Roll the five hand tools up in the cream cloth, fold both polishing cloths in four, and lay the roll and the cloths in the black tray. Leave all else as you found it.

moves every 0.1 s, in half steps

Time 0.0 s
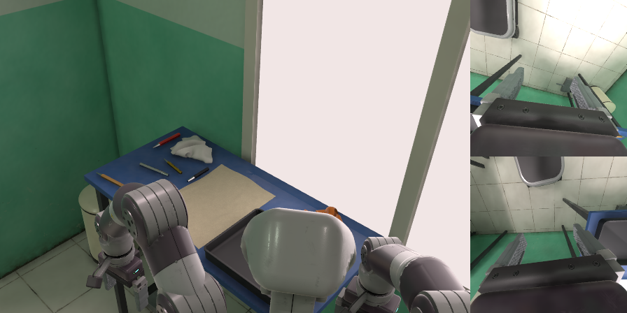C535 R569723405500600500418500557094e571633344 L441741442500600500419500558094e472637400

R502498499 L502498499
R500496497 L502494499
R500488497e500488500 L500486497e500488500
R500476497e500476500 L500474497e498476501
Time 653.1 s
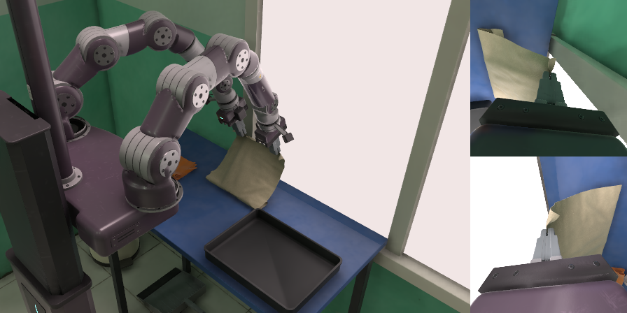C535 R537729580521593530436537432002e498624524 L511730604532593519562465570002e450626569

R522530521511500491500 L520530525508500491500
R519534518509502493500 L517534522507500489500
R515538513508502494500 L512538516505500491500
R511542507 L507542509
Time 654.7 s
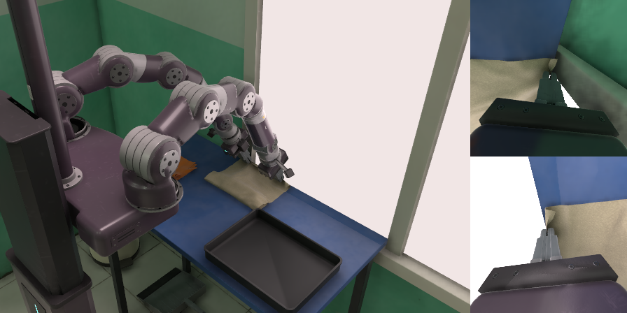C535 R543760585528588538439547436002e502654530 L516761610540588524558455567002e454656573

hold
hold
R499498496500500500514 L497498500500500500514
hold
hold
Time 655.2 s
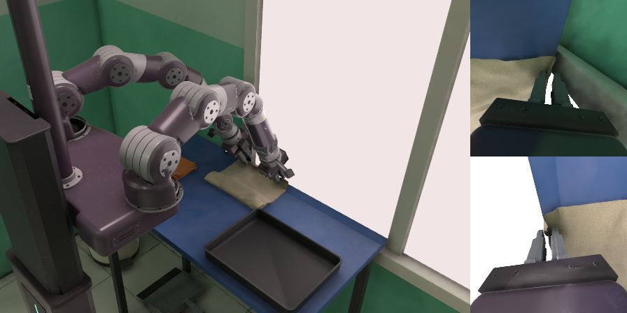C535 R543760585528588538439547436016e502653530 L516761610540588524558455567016e454656573

hold
hold
R497498500
hold
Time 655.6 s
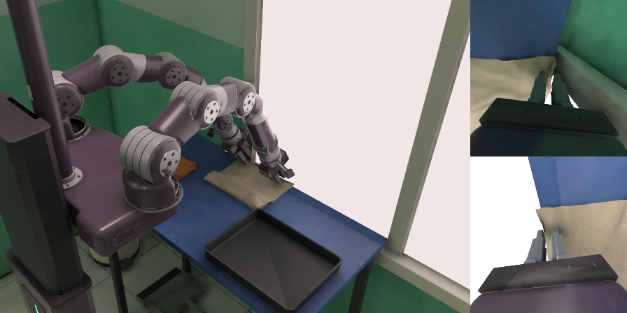C535 R543760585528588538439547436016e502653530 L516761610540588525558455567016e454656573

hold
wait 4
R498492497 L493488495
R495484494 L487474493500500500503
R489474489e491480489 L475456487e496482501
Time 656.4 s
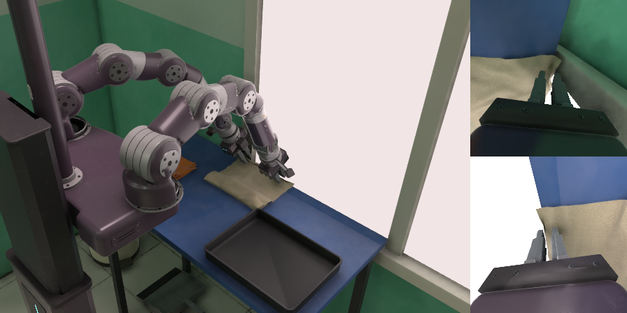C535 R543760585528588538439547436016e502652530 L515760610540588525558455567016e454653573

R485466484500500500503 L464448480500500503500
R479462483e482472481 L445450472496500508500
R475464484498500501509 L431462470493500513500
R469472486492500506500 L424474471491500517500
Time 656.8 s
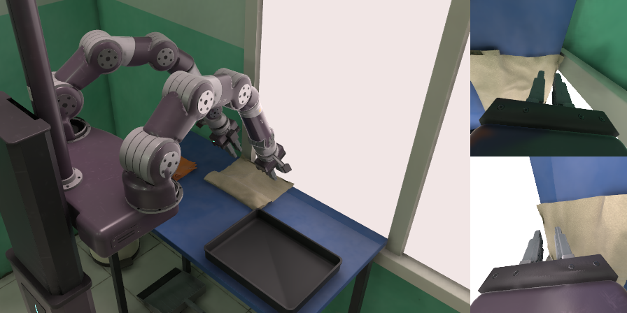C535 R539752581527588538439547436026e499645526 L503749604536591523560459568019e449640571

R463478488487500510507 L421478470489500519503
R457484488484500512500 L421478470489500519500
R452486487484500512507 L420478469489500519500
R452486487484500512500 L420480469491500517500
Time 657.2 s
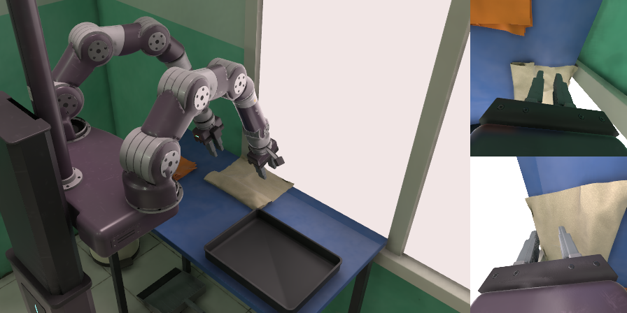C535 R530748578520594529435535432040e496639527 L487744598524596516565472571022e444629570

R453486489484500512508 L419486467491500517500
R453490489484500512500 L420494466491500515500
R452494487485500514506 L420502466491500515500
R452498487484500512500 L420506466491500512500
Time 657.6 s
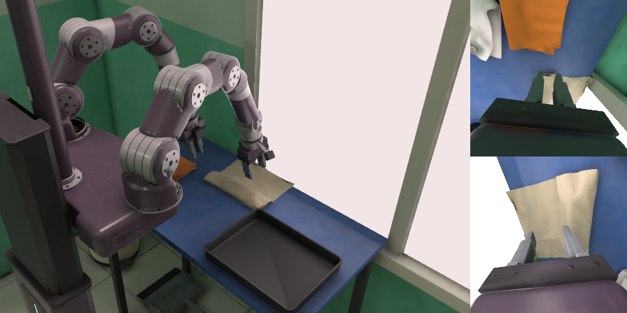C535 R520746576512598518433521429054e492635528 L470743592514599510567483572022e439622569

R455504485485500510506 L420506466491500512500
R455512485485500510500 L419506464491500512500
R456516483487500510506 L420508463491500512500
R459516484489500509500 L424508465493500511500
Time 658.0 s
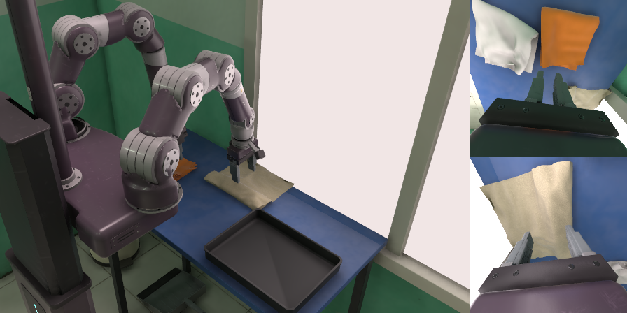C535 R510749573505600508432509427066e489636531 L452745584506600504568493573022e434620570

R463516486488500507500 L430506469495500509500
R471512489489500506500 L447504475496500508500
R482506494 L468502485497500505500
R493504495498500501500 L484500492
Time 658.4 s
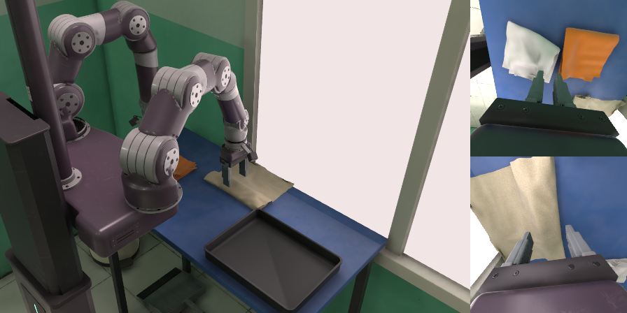C535 R504752571501600500431501427066e487639533 L441746579501600501568499573022e431620571

R498500497498500501503 L493498495
hold
hold
hold
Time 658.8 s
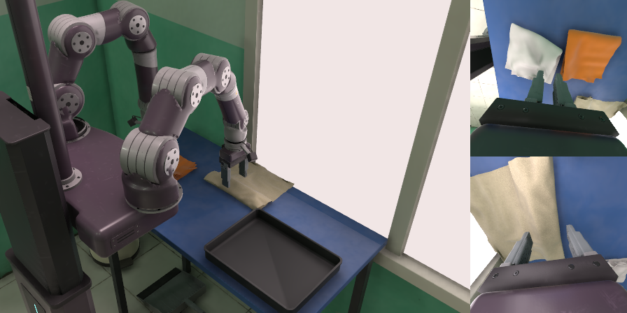C535 R504752571500600500431500427069e487639533 L440746579500600500568500573022e431620571

hold
R500500497
R500504497
R499506498502500499497
R499508498
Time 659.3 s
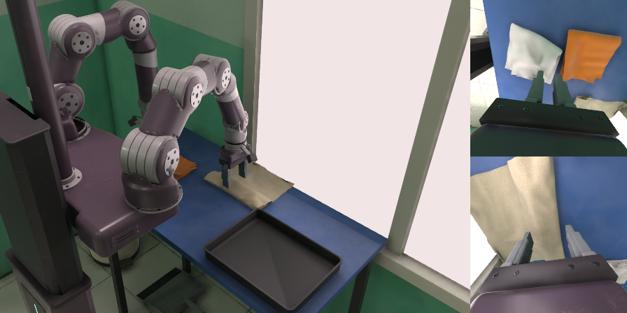C535 R504753571501600500431500427066e487640533 L440746579500600500568500573022e431620571

R499510498
R500510497
R500510497
R499510498501498502500
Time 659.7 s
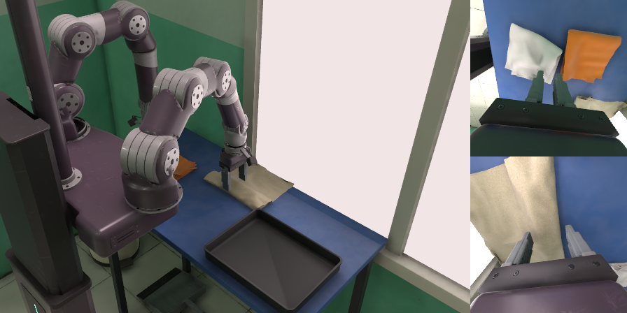C535 R504756570500600500432500427066e487642534 L440746579500600500568500573022e431620571

R500508500
R499508498500500500500
R500510497
R499510498
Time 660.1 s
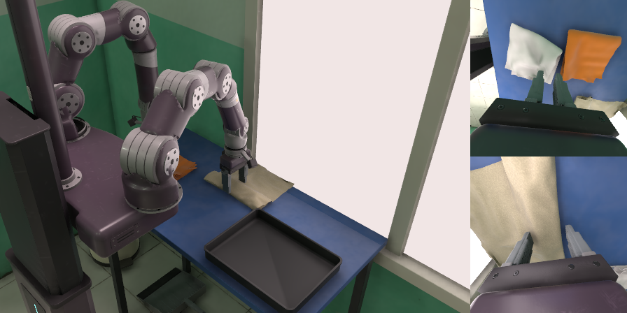C535 R504758571500600500432500427066e488644534 L440746579500600500568500573022e431620571

R499510498
R499510498500500500497
R500510497500500500497
R500508497
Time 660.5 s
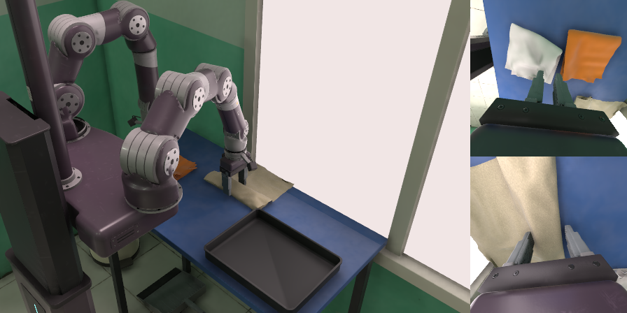C535 R504761571500600500432500427063e488646534 L440746579500600500568500573022e431620571

R499508498
R499510498
R499508498
R500506500
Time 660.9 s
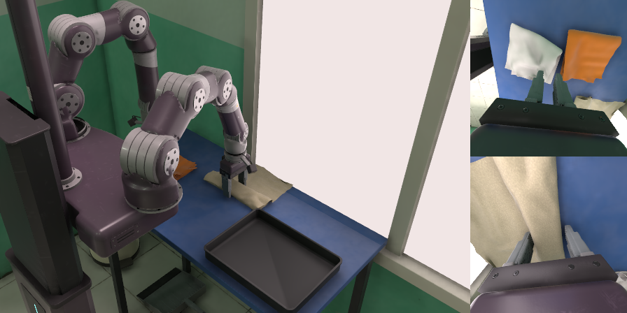C535 R504763571500600500432500427063e488648535 L440746579500600500568500573022e431620571

hold
hold
hold
hold
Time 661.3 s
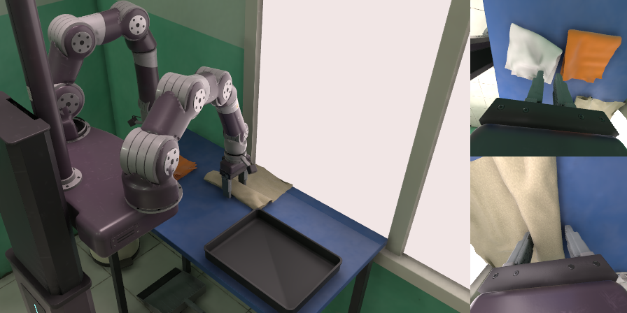C535 R504763571500600500432500427063e488649535 L440746579500600500568500573022e431620571

R499500498502500499497
hold
R499498496500500500497
hold
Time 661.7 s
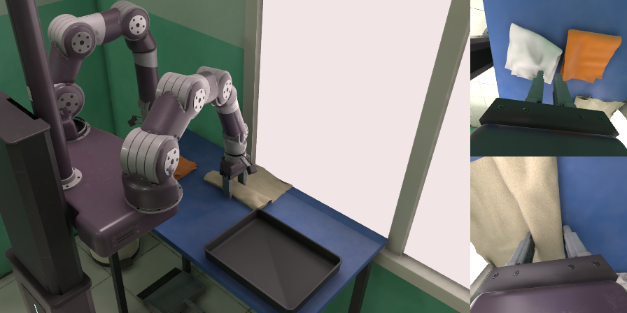C535 R504763571500600501432501427058e488649535 L440746579500600500568500573022e431620571

R498498497500500500496
hold
R499498498
R499498498500500500497
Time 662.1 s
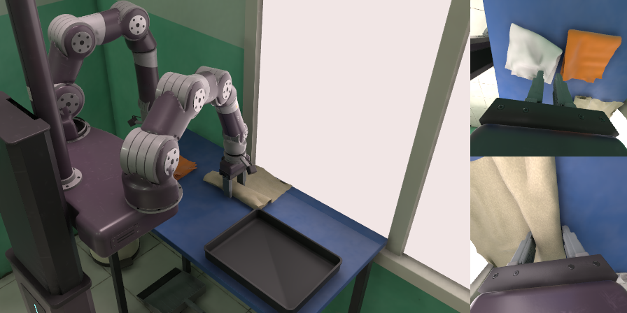C535 R504763571501600501432501427051e488649535 L440746579500600500568500573022e431620571

hold
R500498497500500500497
hold
R499498498500500500497
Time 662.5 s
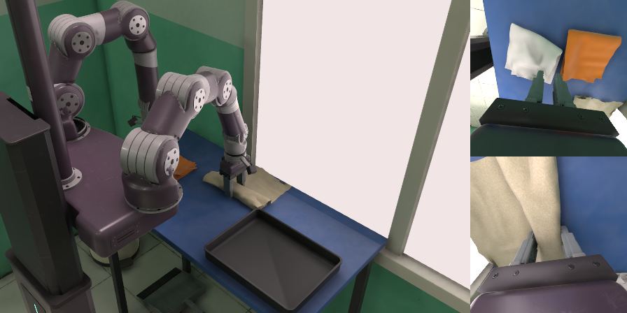C535 R504763570500600500432501427048e488649535 L440746579500600500568500573022e431620571

hold
R499498498500500500497
hold
R499500498500500500497
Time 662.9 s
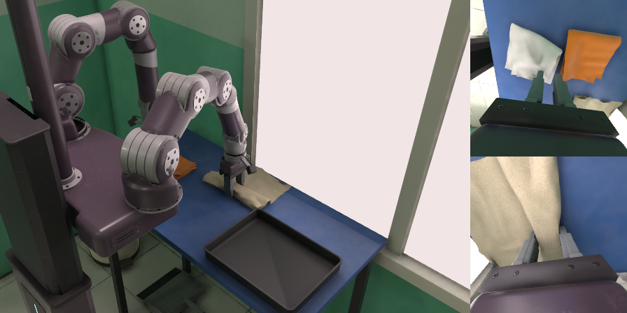C535 R504763571500600500432501427042e488649535 L440746579500600500568500573022e431620571

hold
hold
hold
hold
R500498497500500500497
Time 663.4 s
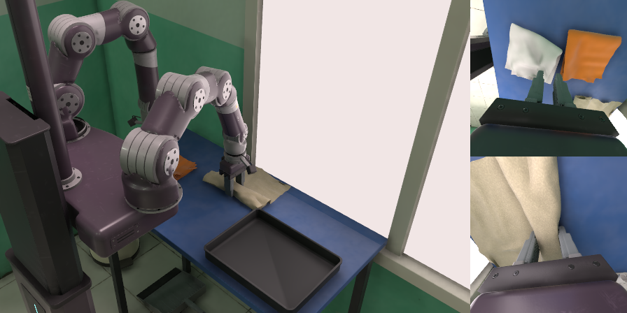C535 R504763571500600500432500427040e488649535 L440746579500600500568500573022e431620571

hold
R500500500500500500497
hold
R499498498500500500497
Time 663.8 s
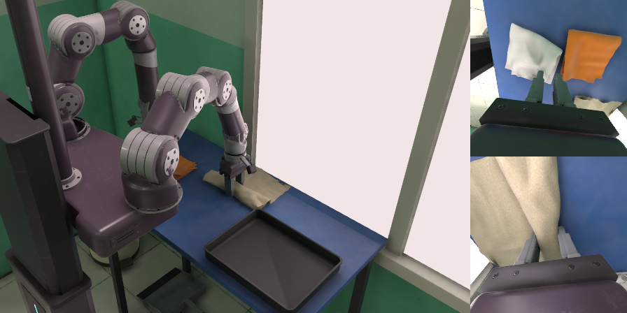C535 R504763571500600500432500427038e488649535 L440746579500600500568500573022e431620571

hold
R500500497503500500497
hold
R499500498500500500500
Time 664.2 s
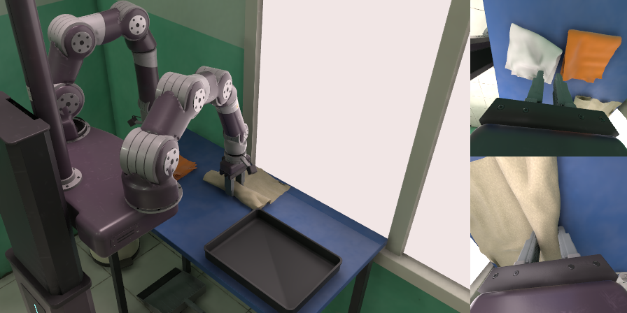C535 R504763571500600501432501427038e488648535 L440746579500600500568500573022e431620571

hold
R500500497500500500497
hold
R499500498
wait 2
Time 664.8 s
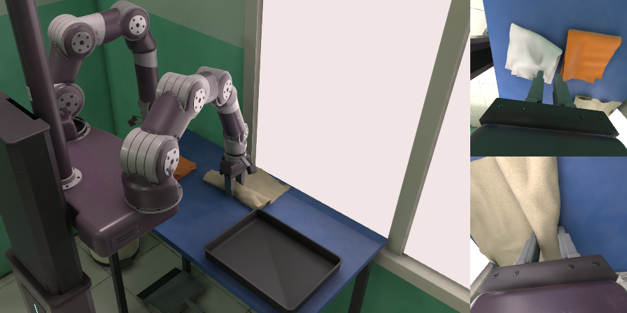C535 R504763571500600500432500427038e488649535 L440746579500600500568500573022e431620571

R498492497
R496484495
R493470491500500500497
R486458485500500500497
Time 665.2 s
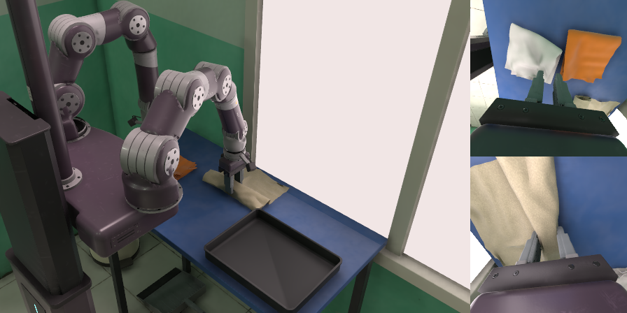C535 R503760570500600500432500427034e487645534 L440746579500600500568500573022e431620571

R481450479500500500497
R473448473500500500497
R470450468498500501497
R471456469498500501497
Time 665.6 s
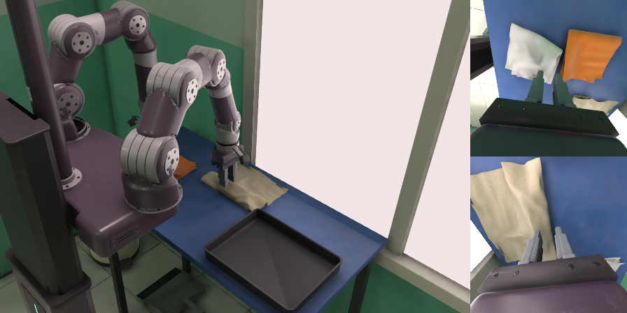C535 R497748564500600501432501427026e484633531 L440746579500600500568500573022e431620571

R484474482500500500497
R495492494498500501497
R499500498498500501497
R499498498500500500497
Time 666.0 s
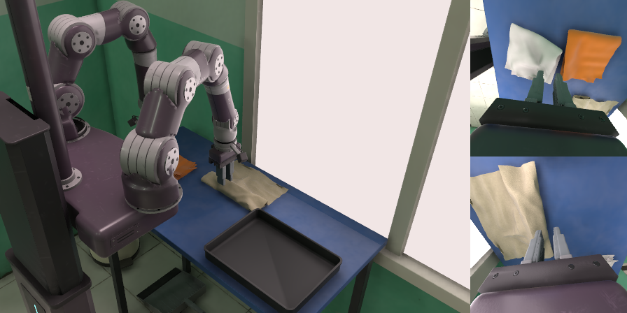C535 R496747562500600500432500427020e483629529 L440746579500600500568500573022e431620571

R499498498502500499497
R499498498500500500497
R500498497500500500497
R500498497500500500497
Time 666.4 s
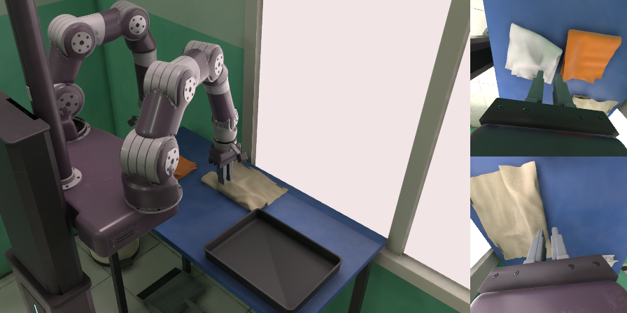C535 R496746562500600501432501427016e483629529 L440746579500600500568500573022e431620571

R499498498500500500497
R499498498500500500497
R499498498500500500497
R499498498500500500497
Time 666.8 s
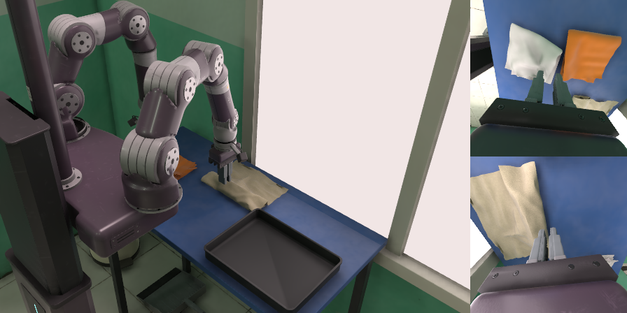C535 R496746562500600501432500427006e483629529 L440746579500600500568500573022e431620571

hold
R500500497500500500505
R503502500
R507504505500500500529
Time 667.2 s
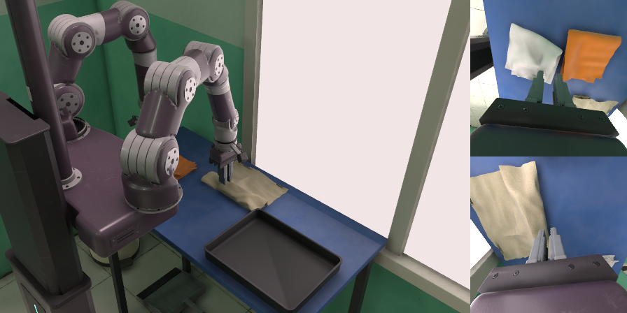C535 R497747563500600500432500427026e483630529 L440746579500600500568500573022e431620571

R511508511
R515514516500500500533
R518518519
R518520519500500500504
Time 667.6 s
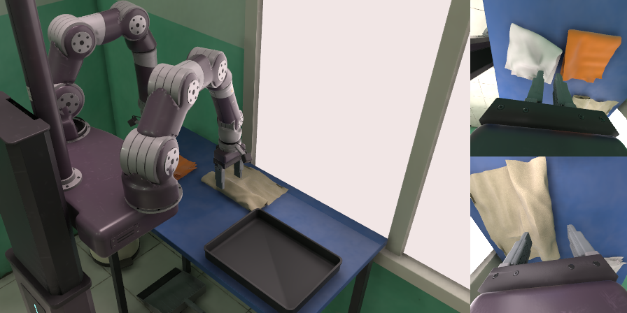C535 R500750567500600500432500427074e485634531 L440746579500600500568500573022e431620571

R514524515
R510528510
R505532503
R501534502
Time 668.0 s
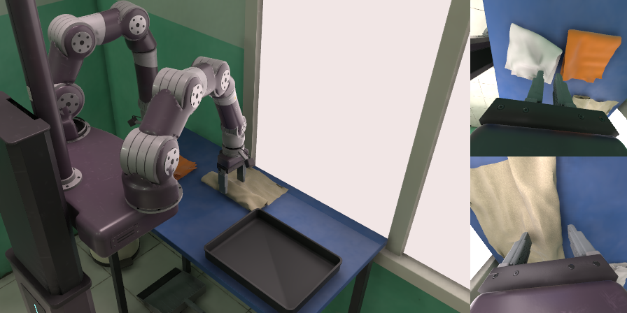C535 R502756569499600499432499427074e487641533 L440746579500600500568500573022e431620571

R501532502
R499530498
R499522498
R499514498
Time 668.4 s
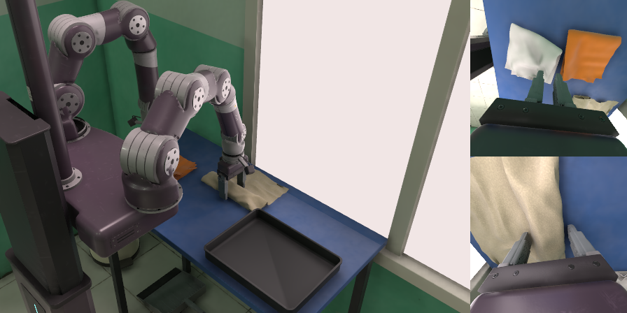C535 R502763569500600500432500427074e487647535 L440746579500600500568500573022e431620571

hold
hold
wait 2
R500498497500500500488
hold
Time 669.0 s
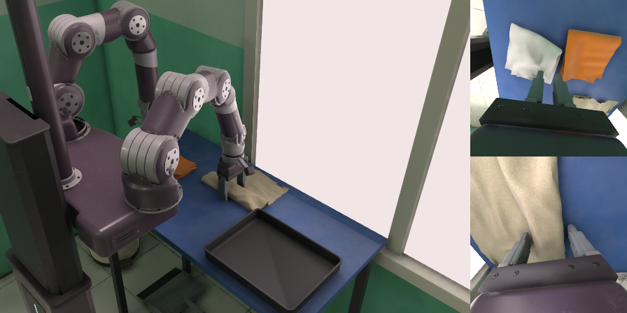C535 R502764569500600500432500427068e487648535 L440746579500600500568500573022e431620571

hold
hold
R499498498500500500490
hold
